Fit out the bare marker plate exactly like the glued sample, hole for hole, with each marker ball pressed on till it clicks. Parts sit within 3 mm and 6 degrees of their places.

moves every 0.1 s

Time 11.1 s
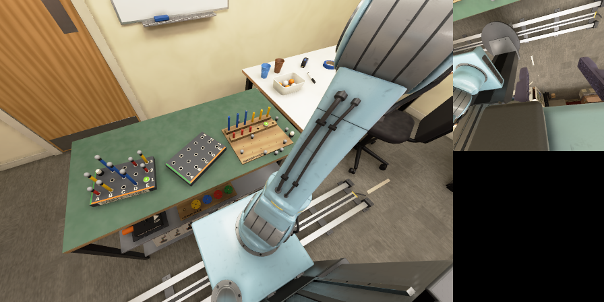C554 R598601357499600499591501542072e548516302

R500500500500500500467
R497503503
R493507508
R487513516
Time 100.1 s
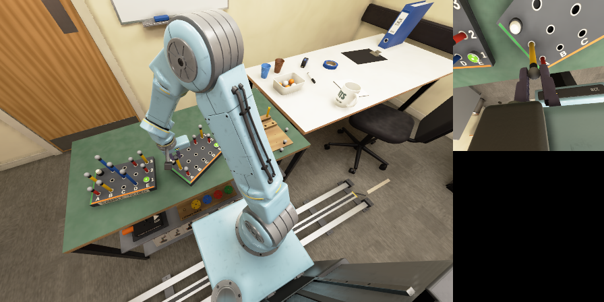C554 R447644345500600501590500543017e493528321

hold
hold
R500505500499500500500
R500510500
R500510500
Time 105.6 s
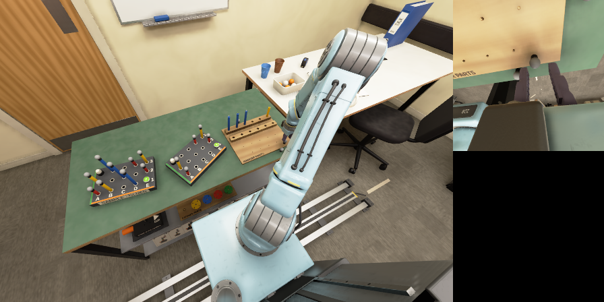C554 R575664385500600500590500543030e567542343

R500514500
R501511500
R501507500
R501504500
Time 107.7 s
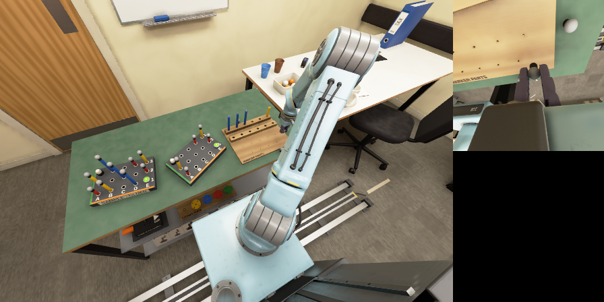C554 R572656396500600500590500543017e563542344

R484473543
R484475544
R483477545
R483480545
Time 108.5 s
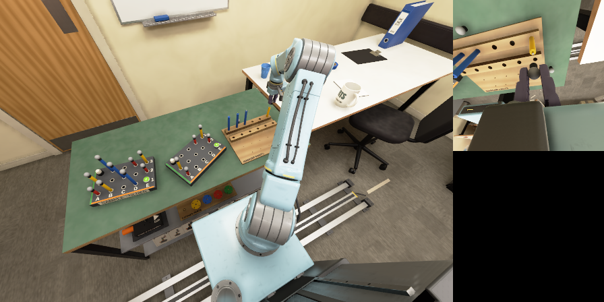C554 R559641431500600500590500543017e553552358

R499507504
R501505500
hold
hold
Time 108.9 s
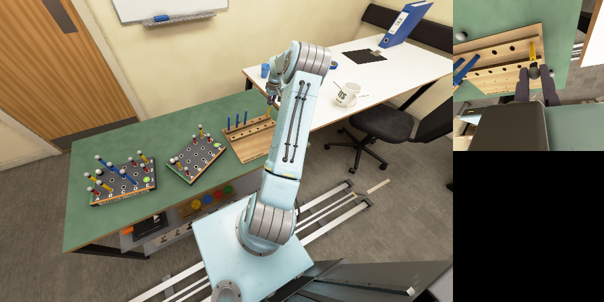C554 R559643432500600500591500542017e553554359

hold
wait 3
R500504500
R500507499
R500507499
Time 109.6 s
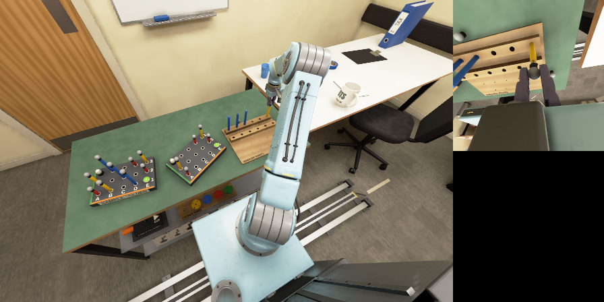C554 R559645431500600500591500542017e553555360

R500506500
R500505500
R500504500
R500503500
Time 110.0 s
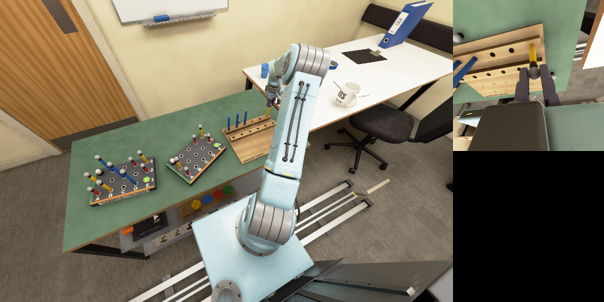C554 R559647432500600500591500542017e553555360

hold
hold
hold
R500503500e505502500
R500506500e505504501
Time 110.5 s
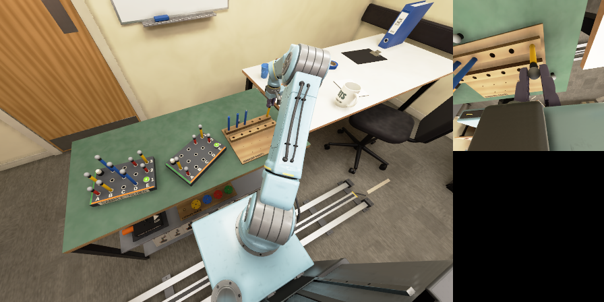C554 R559648432500600500591500542017e554556360

R501508500e502504502
R499510500
R500511500
hold
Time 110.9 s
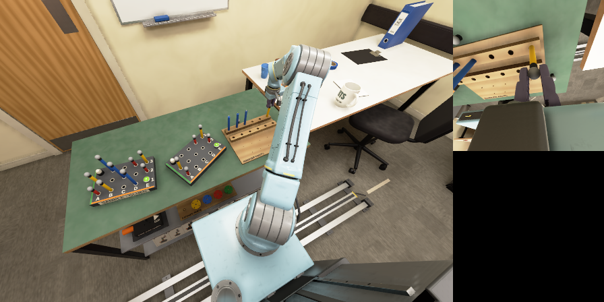C554 R559648432501600501591499542017e554556361

hold
hold
R499502499
R499494499
R500482499
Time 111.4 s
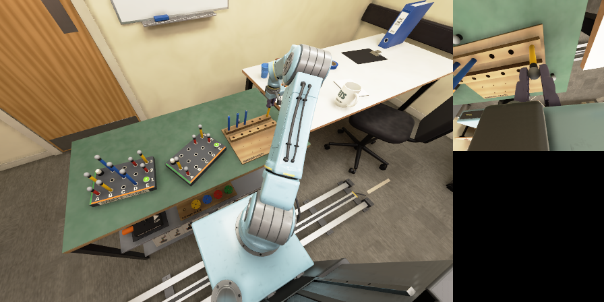C554 R559647431500600500591500542017e554556360

R498473498
R490475491
R481481483
R471486475
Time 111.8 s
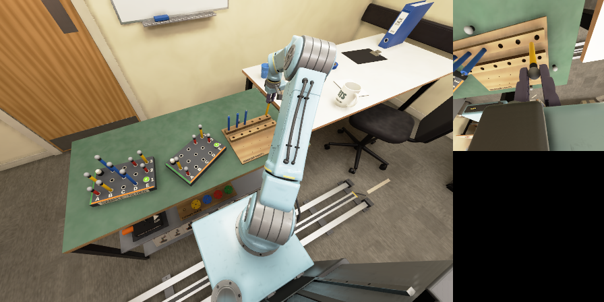C554 R555637428500600500591500542017e551548355

R464490468
R462493466
R462494466
R461496465
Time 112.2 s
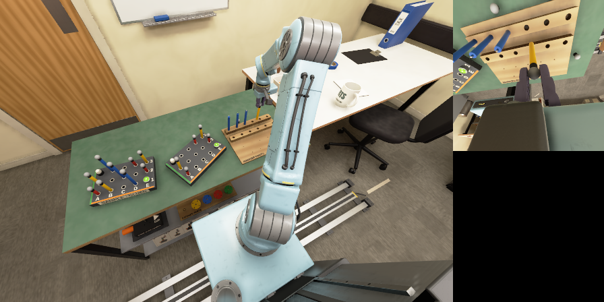C554 R539634414500600500591500542017e543537345

R461497465
R461498465
R461498466
R461498466
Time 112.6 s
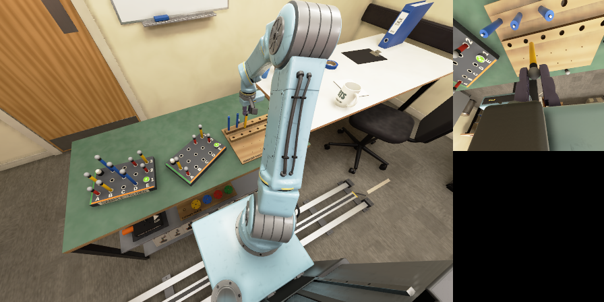C554 R522632398500600500591500542017e534529336

R462498465
R461499465
R461499466
R461500466
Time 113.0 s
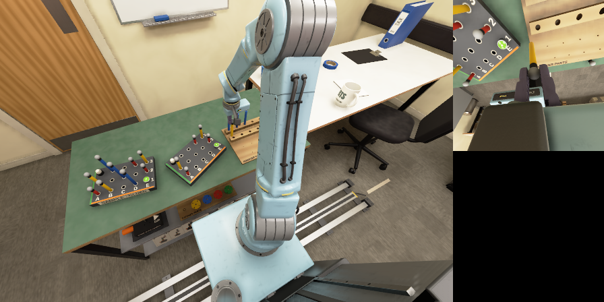C554 R504632383500600500591500542017e526524327

R462500465
R461500465
R461501465
R461502465500499501500
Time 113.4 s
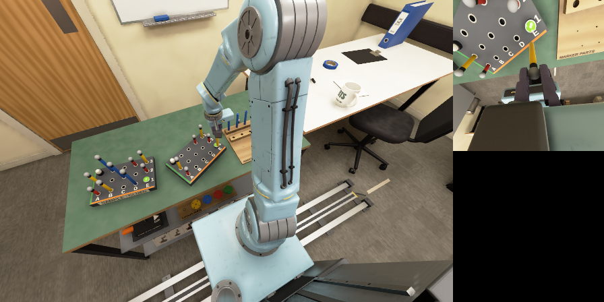C554 R487632367501600500591499542017e519521320

R461503465
R461504466e485500494
R463507467
R470511473
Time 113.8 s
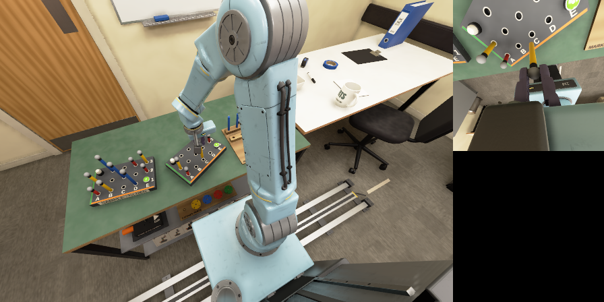C554 R470634352500600500590500543017e511521317

R478513480
R489512490
R496508497
R500504500
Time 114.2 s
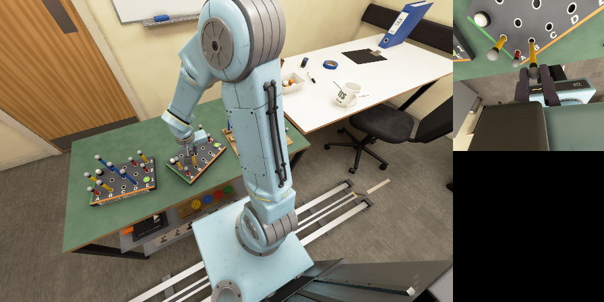C554 R465639347500600500590500543017e506523318

R500502500
hold
hold
hold
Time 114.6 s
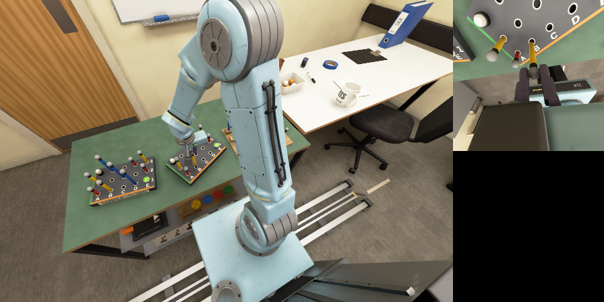C554 R464639347500600500590500543017e506523319

R501505500
R501509500
R500509500
R500507500
